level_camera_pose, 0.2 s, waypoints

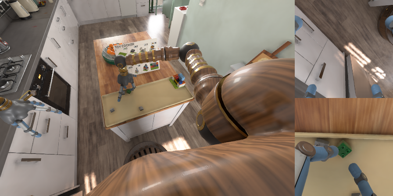R -167 697 530, 1 100 0, 92 -1 -39, 36, tips 0 -28 179, 146 0 158, 0 28 178, -146 0 157. L -681 604 215, 0 100 0, 91 0 42, 195, tips 0 110 179, 110 0 179, 0 -110 179, -110 0 179. Camera 766, 0 85 52, 100 0 0
R458674383501600500592499461036t500500500i500500500m500500500r500500500 L330651304500600500591500542195t500500500i500500500m500500500r500500500

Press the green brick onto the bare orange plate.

R457675383500600500592500461037r501500500
